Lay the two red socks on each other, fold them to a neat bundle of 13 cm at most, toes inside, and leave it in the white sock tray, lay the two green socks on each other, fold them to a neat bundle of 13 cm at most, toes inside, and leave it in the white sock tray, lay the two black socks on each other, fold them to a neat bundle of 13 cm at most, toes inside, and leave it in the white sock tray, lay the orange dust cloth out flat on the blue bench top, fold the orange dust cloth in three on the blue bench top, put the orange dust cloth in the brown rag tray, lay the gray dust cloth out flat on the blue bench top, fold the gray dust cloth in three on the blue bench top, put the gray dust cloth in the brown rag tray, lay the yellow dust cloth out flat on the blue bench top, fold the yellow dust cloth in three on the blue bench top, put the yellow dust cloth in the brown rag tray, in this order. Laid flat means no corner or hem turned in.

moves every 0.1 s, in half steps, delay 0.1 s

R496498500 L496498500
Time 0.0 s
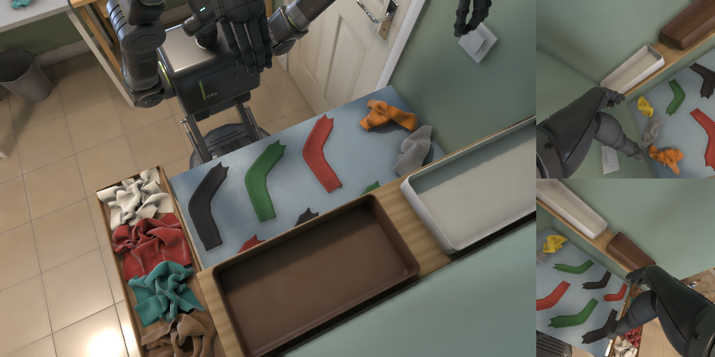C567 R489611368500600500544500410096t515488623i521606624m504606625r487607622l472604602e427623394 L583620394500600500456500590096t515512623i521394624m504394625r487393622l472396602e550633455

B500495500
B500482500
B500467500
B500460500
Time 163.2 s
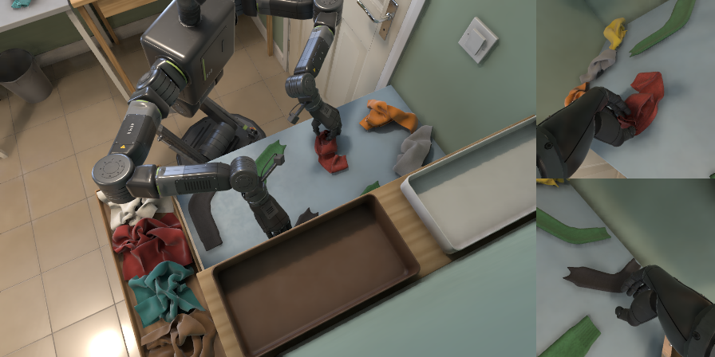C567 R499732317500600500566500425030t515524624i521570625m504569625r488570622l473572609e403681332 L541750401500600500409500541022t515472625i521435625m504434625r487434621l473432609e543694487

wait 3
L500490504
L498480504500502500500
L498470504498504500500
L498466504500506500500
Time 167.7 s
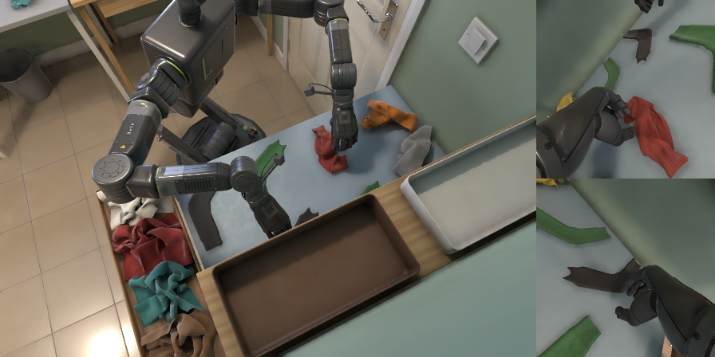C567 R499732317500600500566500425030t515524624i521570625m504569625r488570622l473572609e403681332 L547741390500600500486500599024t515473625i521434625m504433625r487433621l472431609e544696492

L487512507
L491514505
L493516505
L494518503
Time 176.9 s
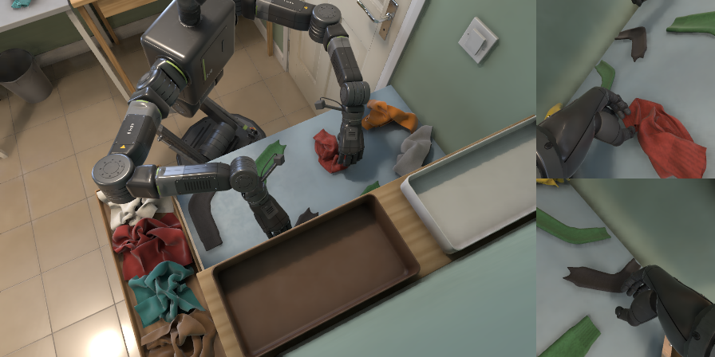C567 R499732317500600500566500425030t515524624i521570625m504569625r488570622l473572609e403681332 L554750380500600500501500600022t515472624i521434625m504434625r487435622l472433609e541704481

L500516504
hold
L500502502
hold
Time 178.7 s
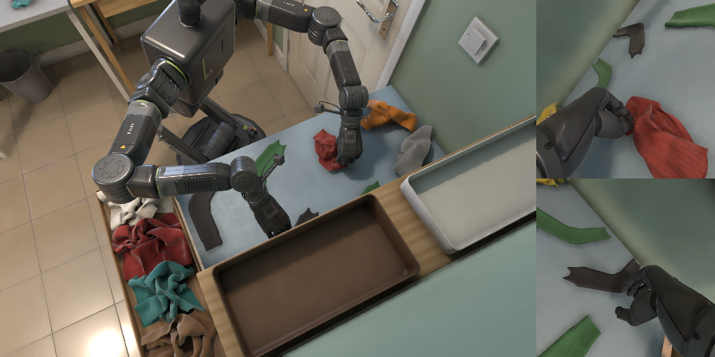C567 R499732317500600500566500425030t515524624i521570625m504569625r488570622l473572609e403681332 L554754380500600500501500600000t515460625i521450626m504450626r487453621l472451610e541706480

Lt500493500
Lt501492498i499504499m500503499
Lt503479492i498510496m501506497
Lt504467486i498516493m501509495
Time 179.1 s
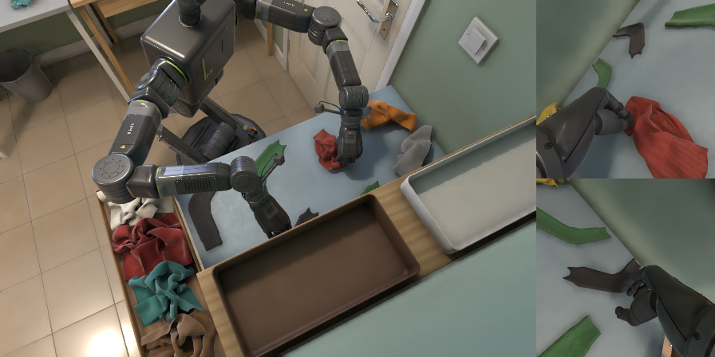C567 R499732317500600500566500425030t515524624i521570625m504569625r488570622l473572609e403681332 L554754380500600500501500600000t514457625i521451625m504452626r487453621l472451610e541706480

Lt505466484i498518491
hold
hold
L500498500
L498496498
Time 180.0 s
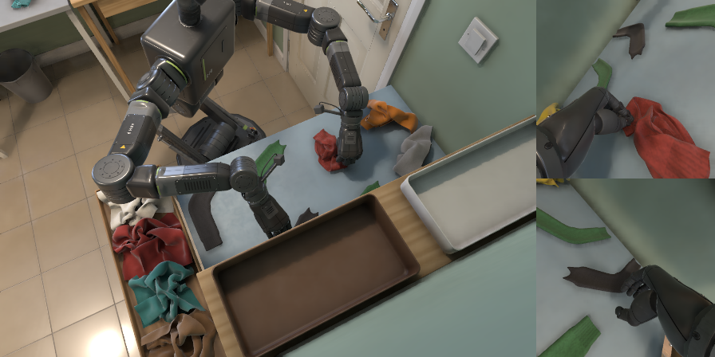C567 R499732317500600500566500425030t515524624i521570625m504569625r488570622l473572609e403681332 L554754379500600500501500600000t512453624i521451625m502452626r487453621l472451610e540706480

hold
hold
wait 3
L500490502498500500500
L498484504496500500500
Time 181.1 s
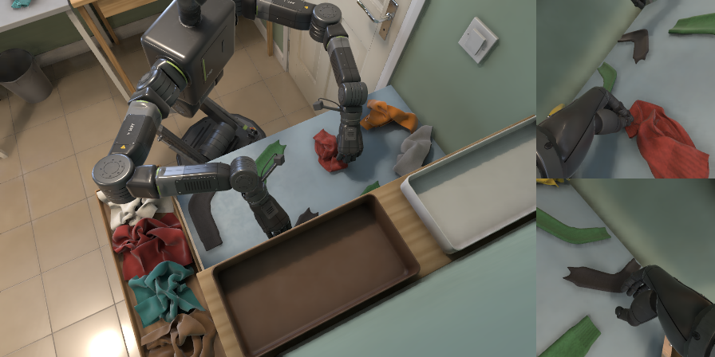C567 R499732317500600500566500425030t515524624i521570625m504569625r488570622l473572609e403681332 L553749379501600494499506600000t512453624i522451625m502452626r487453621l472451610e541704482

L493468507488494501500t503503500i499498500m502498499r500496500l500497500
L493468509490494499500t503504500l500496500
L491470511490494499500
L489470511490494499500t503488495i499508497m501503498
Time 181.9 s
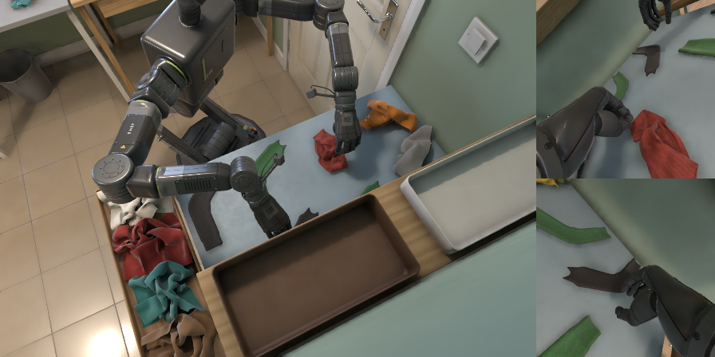C567 R499732317500600500566500425030t515524624i521570625m504569625r488570622l473572609e403681332 L550739381502598481491519598000t513455624i521449626m504450625r487449621l472448610e544701492

Lt501498499i500502500m500501500
hold
L498498502
Lt501498499i500502499
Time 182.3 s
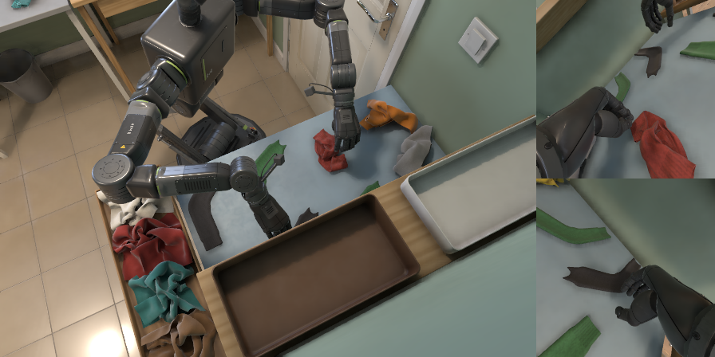C567 R499732317500600500566500425030t515524624i521570625m504569625r488570622l473572609e403681332 L550737382503598480490521597000t514457624i522448626m504450626r487449621l472448610e545700494

Lt501499499m500500499
hold
Li500499500
Lt501496499i500499500m500501500
Lt501495499i501497501
L502502498504498500500t501497499m500499500r500498500l500498500
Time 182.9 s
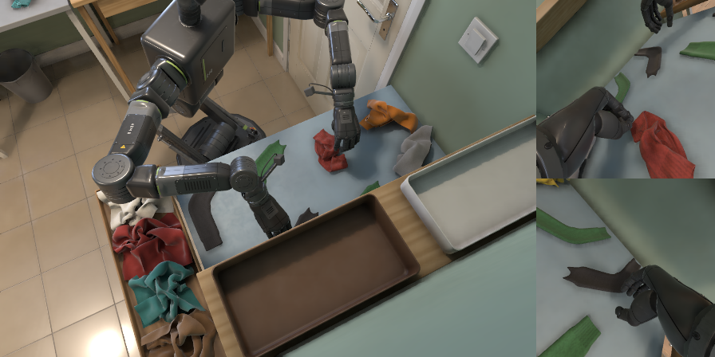C567 R499732317500600500566500425030t515524624i521570625m504569625r488570622l473572609e403681332 L549737382503598480490520597000t513459624i521451625m504450625r487449621l472448610e545700493

L505510492512494501500t501504500i501493501m500494500r500493501l500495500
L510518483520492502500t501512500i500489500m500492500r500489500l500492500
L513524477526488505500t501513500i500487500m500489500r500489500l500490500
L512528479524490505500i500488500
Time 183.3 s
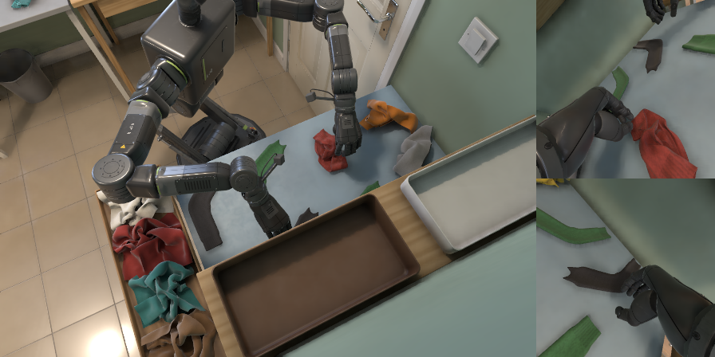C567 R499732317500600500566500425030t515524624i521570625m504569625r488570622l473572609e403681332 L551741379501600492484508598010t514467624i522442626m504442625r487439621l472440610e543698485

L509528487518492502500t500504500i500493500l500494500
L507526495
L502524500i499500499
L502522502t501499500e498506496
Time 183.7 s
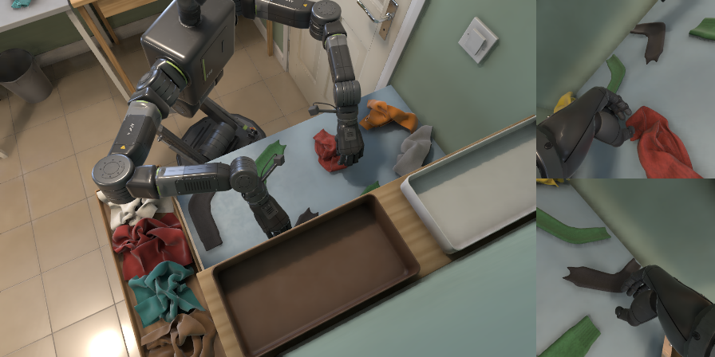C567 R499732317500600500566500425030t515524624i521570625m504569625r488570622l473572609e403681332 L553747377500600500481500598020t514471624i522435626m504437625r487436621l472434610e540700479

L500522502500500500500i499501499
L500520502t501499501i500501500
L500520502
L500518502
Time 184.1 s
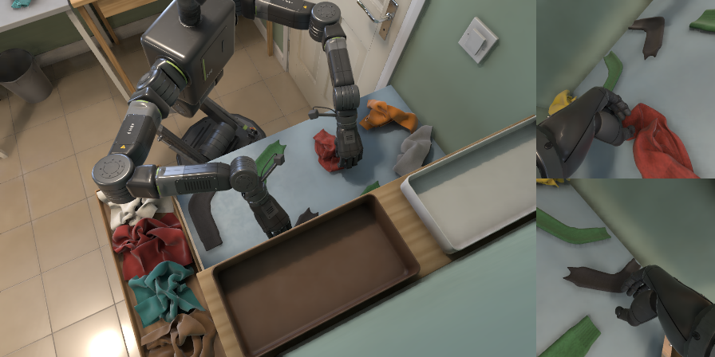C567 R499732317500600500566500425030t515524624i521570625m504569625r488570622l473572609e403681332 L553751377500600500481500598018t515470624i521436625m504437625r487436621l472434610e540700479

L500516502
L500512502
L500508504
L498504504
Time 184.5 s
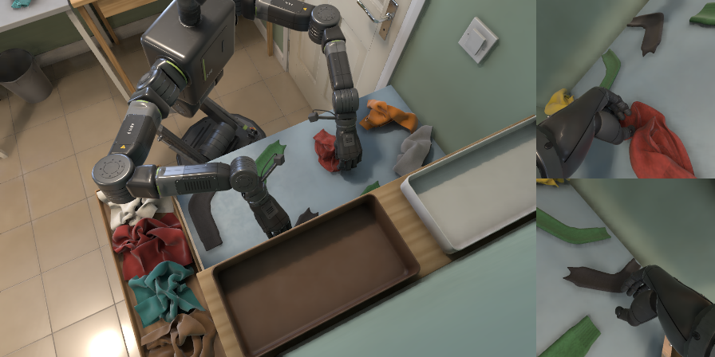C567 R499732317500600500566500425030t515524624i521570625m504569625r488570622l473572609e403681332 L553754377500600500481500598018t515470625i521437625m504437625r487436621l472434610e540703479

hold
Lm501499500
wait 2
Lt500495500i500503500m500503501r500503500l501504500
Lt500494500i500505500m500504501r500505500l501506500
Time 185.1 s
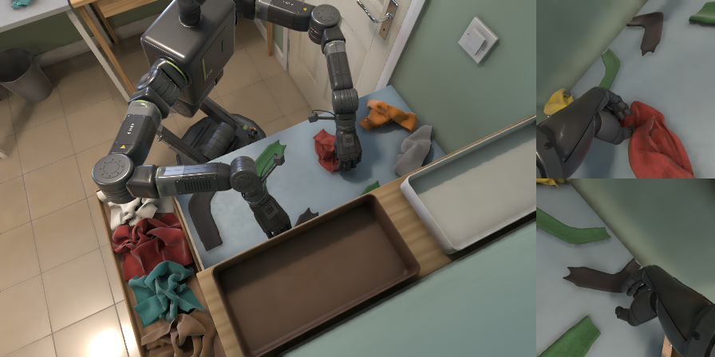C567 R499732317500600500566500425030t515524624i521570625m504569625r488570622l473572609e403681332 L553755377500600500481500598018t515470625i521437625m504437625r487436621l472434610e540703479

Lt500494500i500505500m500505500l500506500
Lt500494500i500506500m500506500r500505500l500506500
Lt500494500i500506500m500506500r500505500l500506500
Lt500494500i500506500m500505500r500505500l500506500
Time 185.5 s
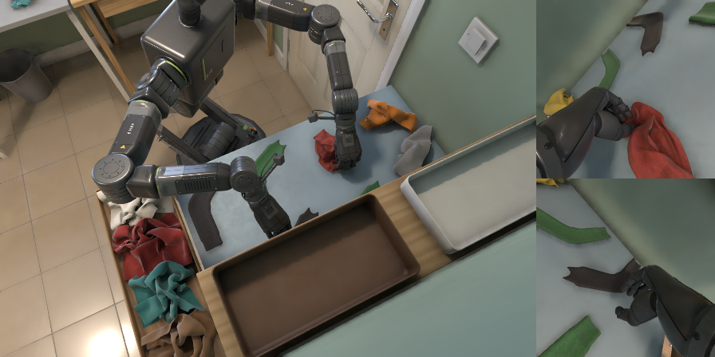C567 R499732317500600500566500425030t515524624i521570625m504569625r488570622l473572609e403681332 L553755377500600500481500598005t515463625i521443626m504443626r487442621l472442610e540703479

Lt500493499i500507499m500506499r500505500l500506500
Lt500492499i500507499m500506500r500505500l500506500
Li500507499r501505500
Lt500497499m500506500r501505500
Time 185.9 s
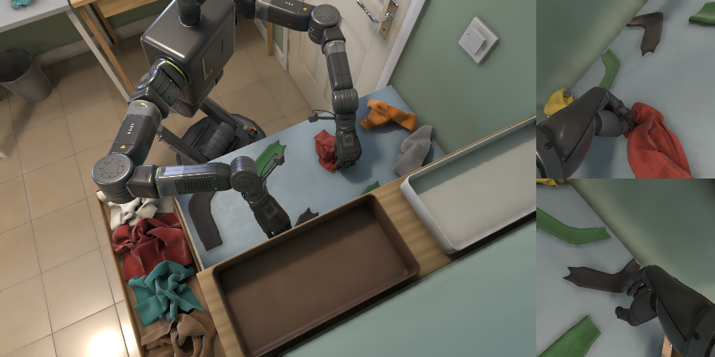C567 R499732317500600500566500425030t515524624i521570625m504569625r488570622l473572609e403681332 L553755377500600500481500598000t515461626i522447626m504449626r487449622l472450610e540703479

L500500502t501484494i498509496m500504497r500504500
Lt503472489i497515494m500507495
Lt504464484i497518492m501508495
Lm501509495
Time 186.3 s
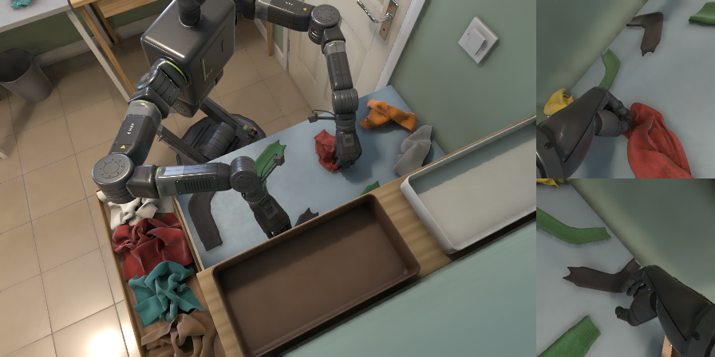C567 R499732317500600500566500425030t515524624i521570625m504569625r488570622l473572609e403681332 L553755377500600500481500598000t514459625i520447626m504449626r487453622l472451610e540703479

Li499520491
hold
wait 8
L500492502498500500500
L500484502
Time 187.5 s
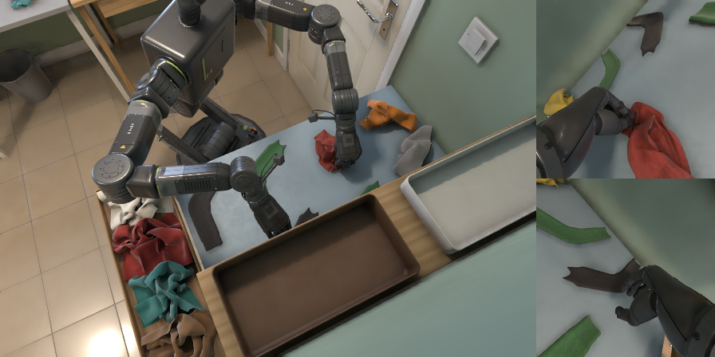C567 R499732317500600500566500425030t515524624i521570625m504569625r488570622l473572609e403681332 L553754377500600500481500598000t515456625i524448626m504449626r487453622l472451610e540703479

L498474502494500499500
L498468502494500499500
L496466502492500497500
L496466504492500497500
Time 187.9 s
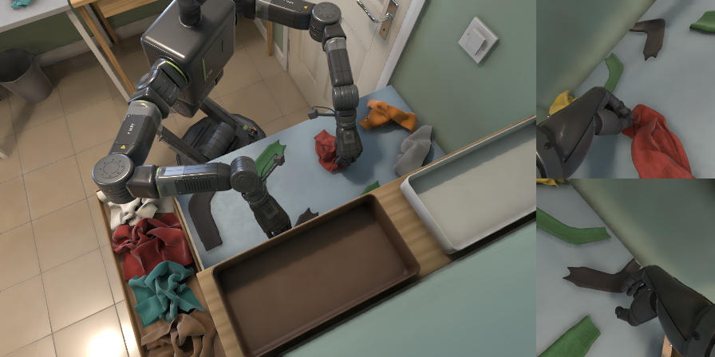C567 R499732317500600500566500425030t515524624i521570625m504569625r488570622l473572609e403681332 L553749377501600496481504598000t515456625i524448626m504449626r487453622l472451610e541701481

L493466505490500499500
L493468509490500499500
L491472511490500499500
L491474513492500499500e506486519
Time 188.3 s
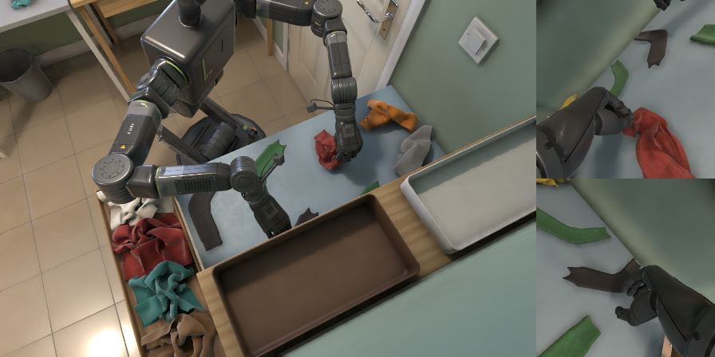C567 R499732317500600500566500425030t515524624i521570625m504569625r488570622l473572609e403681332 L551744377502599490481510598000t515455625i524448626m504449626r487453622l472451610e542700485

L493478511494500499500
L493484509496500500500
L495492508
L498496504498500500500
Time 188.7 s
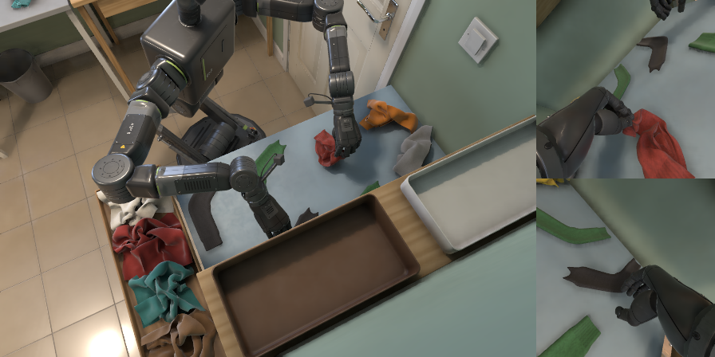C567 R499732317500600500566500425030t515524624i521570625m504569625r488570622l473572609e403681332 L550741379503599487481513597000t515455625i524448626m504449626r487453622l472451610e543698488

hold
hold
hold
hold
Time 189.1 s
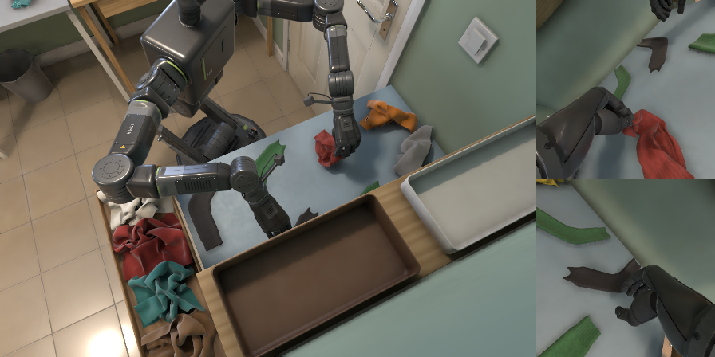C567 R499732317500600500566500425030t515524624i521570625m504569625r488570622l473572609e403681332 L550741379503599486481514597000t515455624i524448626m504449626r487453622l472451610e543698488

hold
hold
hold
hold
hold
hold
hold
hold
Li495518492
hold
hold
hold
Li495518492
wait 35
L497492508502500500500
L493486511506500501500
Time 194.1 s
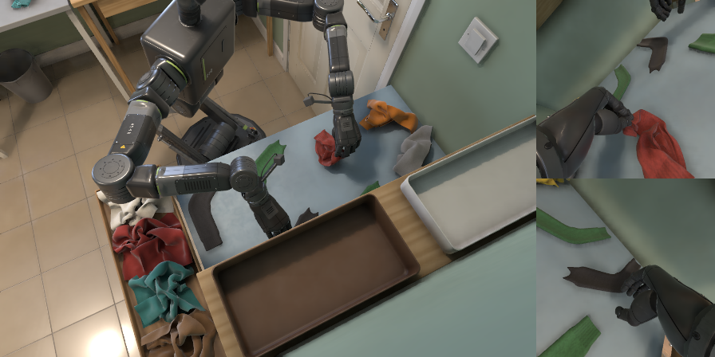C567 R499732317500600500566500425030t515524624i521570625m504569625r488570622l473572609e403681332 L550741379503599486481514597000t514454624i522448626m504449626r487453622l472451610e543698488

L488482517510500501500
L486482519512500503500
L486486521514500503500
L486490521514500503500
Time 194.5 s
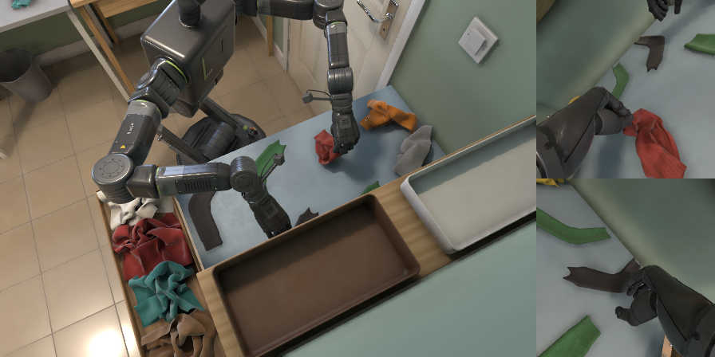C567 R499732317500600500566500425030t515524624i521570625m504569625r488570622l473572609e403681332 L548738382501600493481507598000t514454624i522448626m504449626r487453622l472451610e543694488

L486496523516500502500
L485498525518500502500
L485504525520500504500
L487510523520500504500
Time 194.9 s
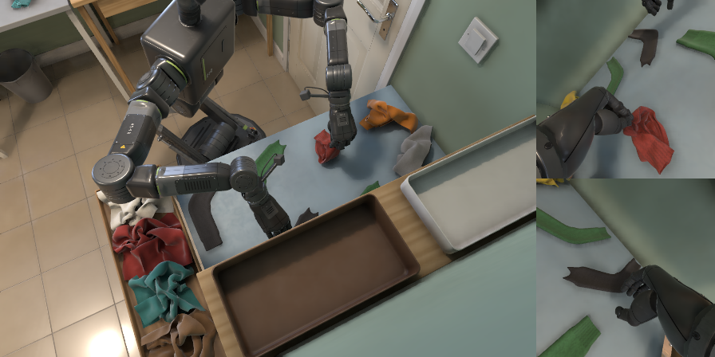C567 R499732317500600500566500425030t515524624i521570625m504569625r488570622l473572609e403681332 L545738386500600505481495598000t514454624i522448626m504449626r487453622l472451610e543692487

L490514521518500504500
L490514519518500504500
L490516515516500504500
L493518511514500503500
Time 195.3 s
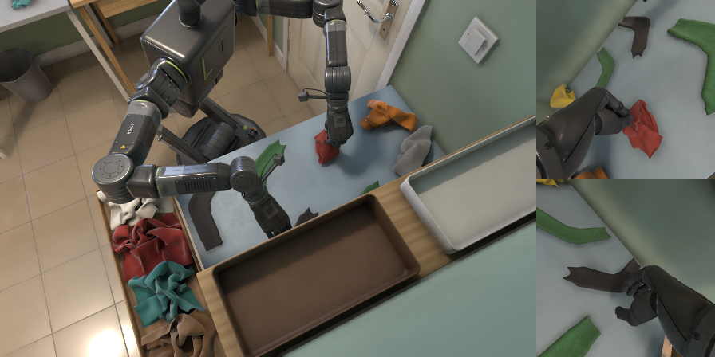C567 R499732317500600500566500425030t515524624i521570625m504569625r488570622l473572609e403681332 L543741390497598517481483597000t514454624i522448626m504449626r487453622l472451610e542691484

L495522510510500501500
L497522510508500501500
L497518508506500501500
L498512504504500500500
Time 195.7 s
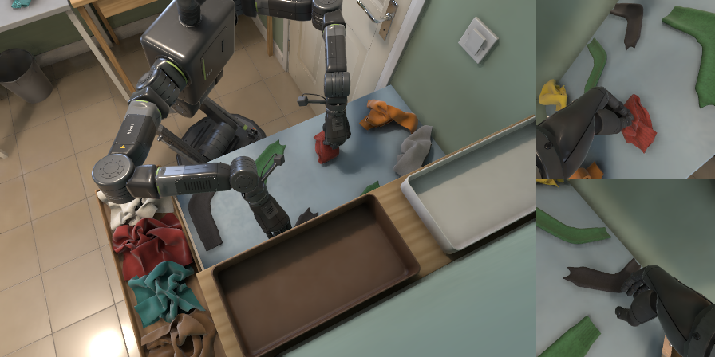C567 R499732317500600500566500425030t515524624i521570625m504569625r488570622l473572609e403681332 L542745392496597524481476595000t514454624i522448626m504449626r487453622l472451610e541693482

L498506502
hold
hold
hold
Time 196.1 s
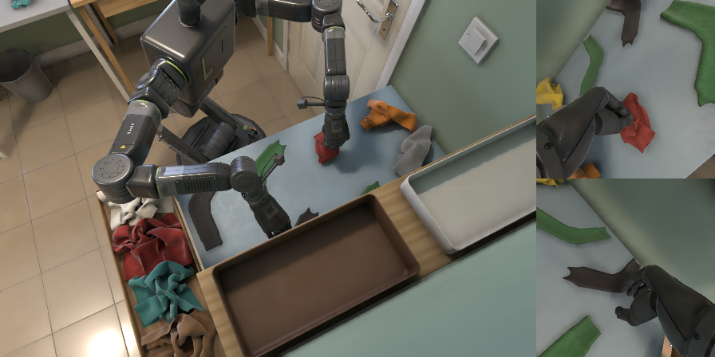C567 R499732317500600500566500425030t515524624i521570625m504569625r488570622l473572609e403681332 L542747392495597525481474595000t514454624i522448626m504449626r487453622l472451610e541693482

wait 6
L499498506498510500500
L497498510494520499500e505504513
L497498514488528499500e509508525
L496500516486532500500
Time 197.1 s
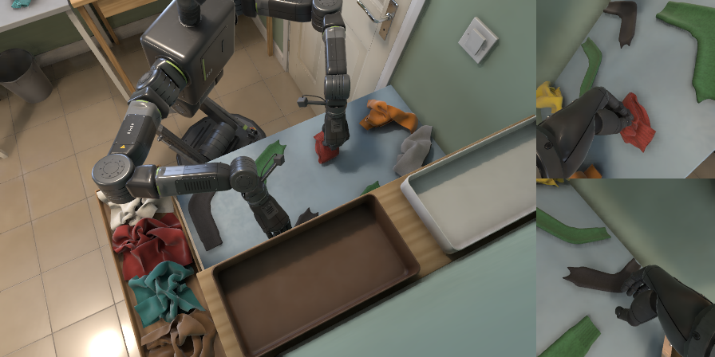C567 R499732317500600500566500425030t515524624i521570625m504569625r488570622l473572609e403681332 L542747393497597524487476596000t514454624i522448626m504448626r487453622l472451610e542694483

L496502516486528500500
L497504512486520500500
L499506510488510501500
L499508508488504501500i497520491
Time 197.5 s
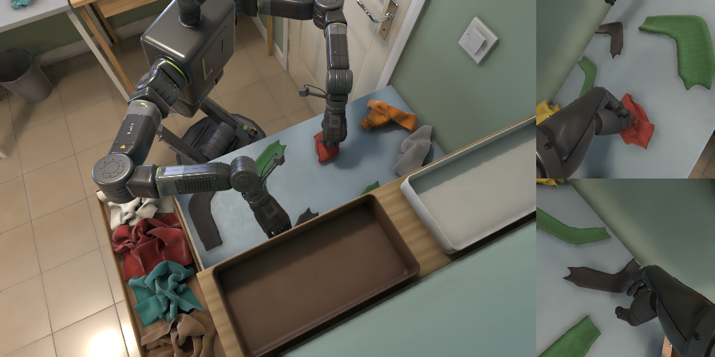C567 R499732317500600500566500425030t515524624i521570625m504569625r488570622l473572609e403681332 L542747395501599515505485599000t513454624i522448626m504448626r487453622l472451610e544697490

L499512506490500501500
L501512506490500501500
L500510504492500501500
L500508504
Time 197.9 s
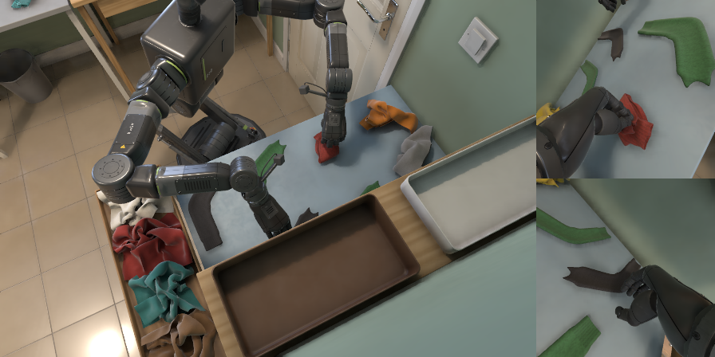C567 R499732317500600500566500425030t515524624i521570625m504569625r488570622l473572609e403681332 L542750395501600507507493600000t513454624i522448626m504448626r487453622l472451610e545701494

hold
hold
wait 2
Lt505476488i497517493m501508495r500498500l500499500
Lt503492496i499504498m500499498r500493500l499495500
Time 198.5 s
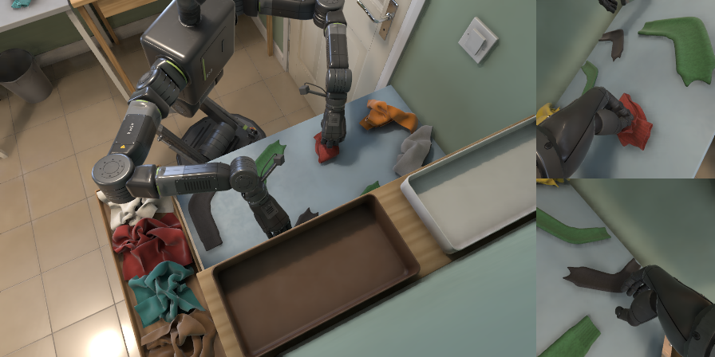C567 R499732317500600500566500425030t515524624i521570625m504569625r488570622l473572609e403681332 L542751395501600506507494600000t513454624i522448626m504448626r487453622l472451610e545701495

Lt502512500i498491499m500491498r499481502l499485500
Lt501517501i496485500m500490500r500486500l500481500
Lt503520501i498488498m501486500r501492499l501487500
Lt501515501i498488499m501488501r501494499l501493499
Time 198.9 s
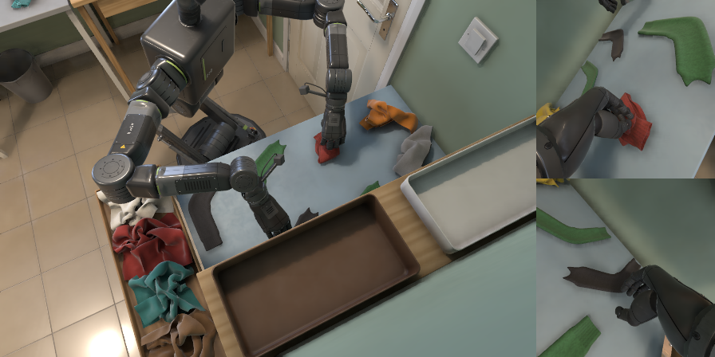C567 R499732317500600500566500425030t515524624i521570625m504569625r488570622l473572609e403681332 L542751396501600506507494600003t514461624i522443626m504441624r487439623l471438610e545701495

Lt500506500i499495500m501491500
Li500498501m500494500r500496500
Lm500497500r500499500
Lm500499500
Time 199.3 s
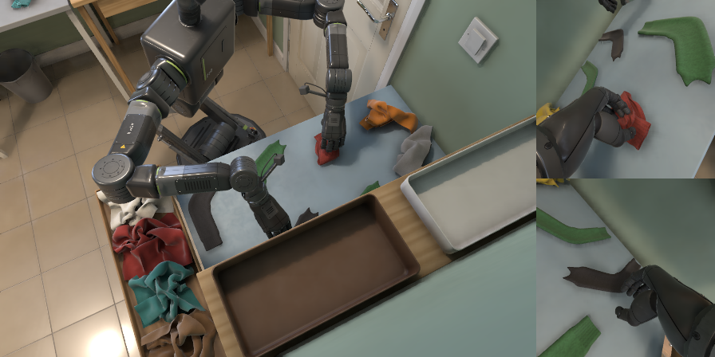C567 R499732317500600500566500425030t515524624i521570625m504569625r488570622l473572609e403681332 L542751396501600506507494600027t515473624i521433625m504430625r488433621l472431609e545701495

Lm500501501
Lm500502501
hold
Lm499502500
Lm499502500
hold
Lm500502500
hold
L500492502498500500500m500502500
L500484502496500500500
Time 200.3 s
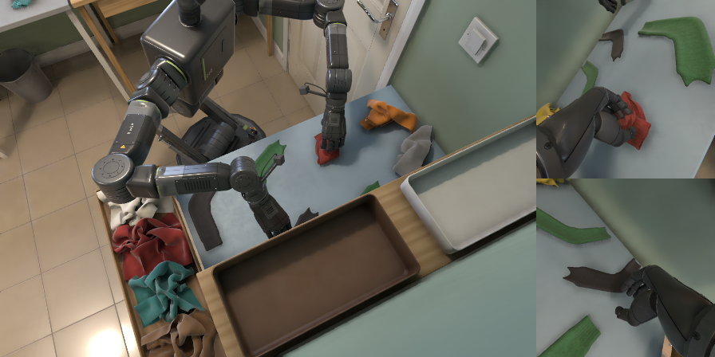C567 R499732317500600500566500425030t515524624i521570625m504569625r488570622l473572609e403681332 L542751395501600506507494600025t515473624i521434626m504433626r488433621l472431609e545701495

L500476504494498499500
L500470504494498501500
L500468502494496501500m500499500
L500468502496496500500
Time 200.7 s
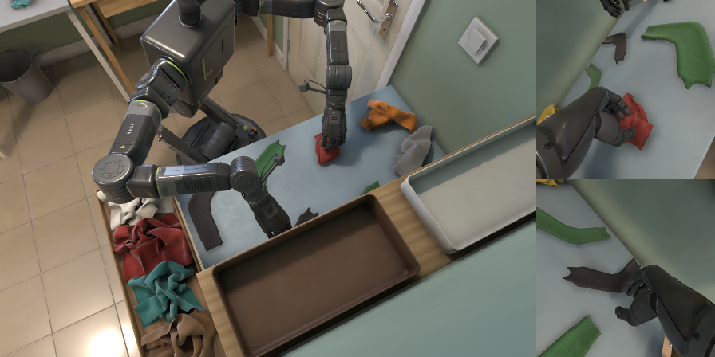C567 R499732317500600500566500425030t515524624i521570625m504569625r488570622l473572609e403681332 L542746395500600502506498600024t515473624i521434626m504435626r488433621l472431609e545700497

L502470502496494500500
L506472503498492500500
L518474502500486500500e500478500
L528474501500482500500
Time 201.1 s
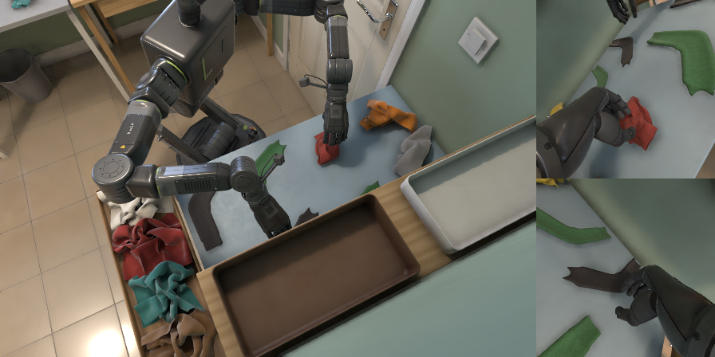C567 R499732317500600500566500425030t515524624i521570625m504569625r488570622l473572609e403681332 L543741395500600500501500600025t515473624i521434626m504434626r488433621l472431609e545697497

L536476502500478500500
L540478504500476500500
L536484504500478500500
L526488503498484500500
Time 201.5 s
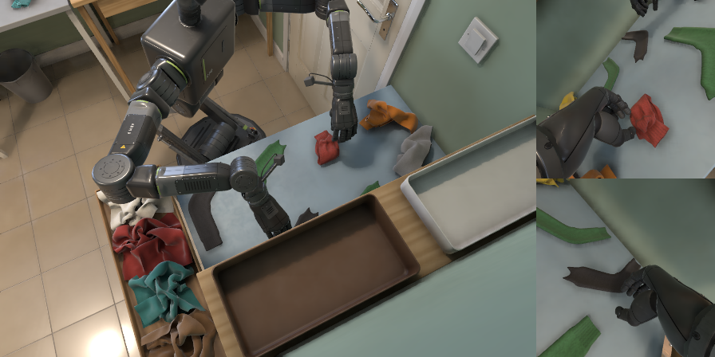C567 R499732317500600500566500425030t515524624i521570625m504569625r488570622l473572609e403681332 L549737395500600500488500599025t515473624i521434626m504433626r488433621l472431609e545694497

L514492501
hold
hold
hold
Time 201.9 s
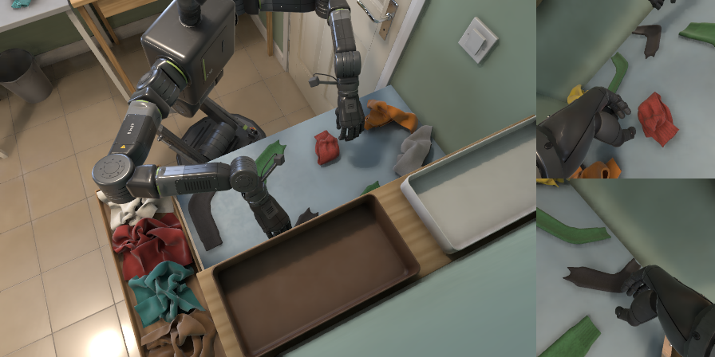C567 R499732317500600500566500425030t515524624i521570625m504569625r488570622l473572609e403681332 L553736395500600500481500598025t515473624i521434626m504433626r488433621l472431609e545694498

L485504510496500500500t500505500i500494500m500494500r500494500l500495500
L474508519490500497500t500511500i500489500m500489500r500489500l500489500
L461516530482500496500t500513500i500487500m500487500r500487500l501489500
L456520534478500496500r500491500
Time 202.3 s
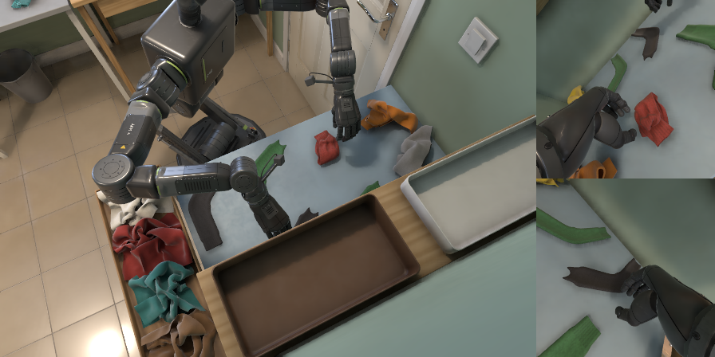C567 R499732317500600500566500425030t515524624i521570625m504569625r488570622l473572609e403681332 L550737397502600495481505598039t515480624i521426626m504426626r488425622l472423609e546694500

L457524530480500498500l500496500e503522551
L468522521486500499500l500497500
L481524510492500499500i500499500
L489526505494500499500
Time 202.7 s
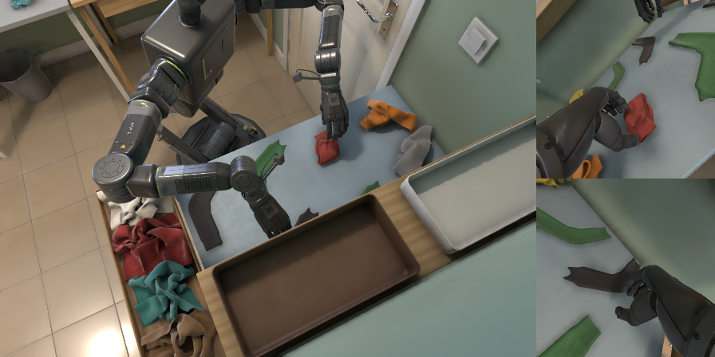C567 R499732317500600500566500425030t515524624i521570625m504569625r488570622l473572609e403681332 L542743401504598483481517597052t515487624i521420626m504420626r488419622l473417609e546700511

L494526501
L496526502
L498526502498500500500
L498526502
